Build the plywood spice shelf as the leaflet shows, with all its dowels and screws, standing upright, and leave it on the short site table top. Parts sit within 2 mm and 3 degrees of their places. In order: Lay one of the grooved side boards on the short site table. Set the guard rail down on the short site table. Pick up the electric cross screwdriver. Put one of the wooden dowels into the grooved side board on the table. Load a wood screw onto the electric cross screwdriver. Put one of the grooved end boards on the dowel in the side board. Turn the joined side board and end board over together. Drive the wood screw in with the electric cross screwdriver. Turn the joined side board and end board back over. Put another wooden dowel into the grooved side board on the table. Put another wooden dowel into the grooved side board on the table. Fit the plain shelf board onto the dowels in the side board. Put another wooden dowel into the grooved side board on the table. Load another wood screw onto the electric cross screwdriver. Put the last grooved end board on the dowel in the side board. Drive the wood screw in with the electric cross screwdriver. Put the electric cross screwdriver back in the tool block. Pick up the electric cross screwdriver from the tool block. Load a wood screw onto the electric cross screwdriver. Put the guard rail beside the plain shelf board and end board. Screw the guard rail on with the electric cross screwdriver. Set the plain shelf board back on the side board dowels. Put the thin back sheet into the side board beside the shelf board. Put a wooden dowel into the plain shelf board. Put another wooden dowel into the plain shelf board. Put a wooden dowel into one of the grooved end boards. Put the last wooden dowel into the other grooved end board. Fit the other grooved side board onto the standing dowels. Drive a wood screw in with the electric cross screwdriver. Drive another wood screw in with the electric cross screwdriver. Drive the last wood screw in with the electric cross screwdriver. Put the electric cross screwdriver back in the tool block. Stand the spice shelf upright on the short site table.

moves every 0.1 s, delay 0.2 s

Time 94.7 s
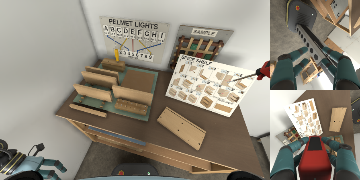C552 R599545308499588547437536431030t519477630i519524630m481526630r481475630e628547232 L425633248565571472575446539037t519527631i519474631m481473631r481526631e385556198 E500552

Ri501448458m501446454r501553453
Ri501448458m501446454r501553453
Ri501448458m501446454r501553453 L501500501t500494500i500505500m500506500r500494500
Ri501448458m501446454r501553453 L506500508499497503500i500510500m500510500r500490500
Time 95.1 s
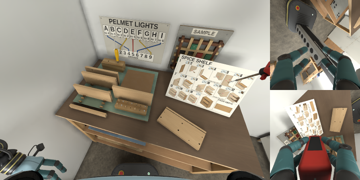C552 R600545307500588547436536432030t519478630i519524630m481526630r481475630e628547231 L425633248565571472575446539037t519527631i519474631m481473631r481526631e385556198 E500552

Ri501448458m501446454r501553453 L512501519497495508500t500494500m500507500r500493500e488497517
Ri501448458m501446454r501553453 L521502533495491513500t500494500i500504500m500505500r500495500e477491540
Ri501448458m501446454r501553453 L529502544493488517500t500495499i500505499m500505499r500495499e472493559
Ri501448458m501446454r501553453 L535502552493485517500t500485494i500520491m500522491r500479491e474499570
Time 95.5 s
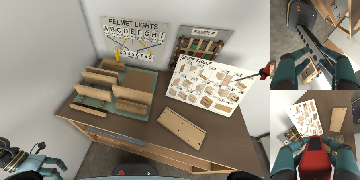C552 R600545307500588547436536432030t519478630i519524630m481526630r481475630e628547231 L426634250564572473575448541026t519522631i519479631m481479631r481521631e383556201 E500552

Ri501448458m501446454r501553453 L536502555494483516500t500494498i500508498m500508498r500492498
Ri501448458m501446454r501553453 L535502556495481514500t500488495i500518492m500517492r500483492
R500498499i501448458m501446454r501553453 L533501556495480511500t500507503i500490504m500491504r500509504
Ri501448458m501446454r501553453 L531500556496478508500t500507503
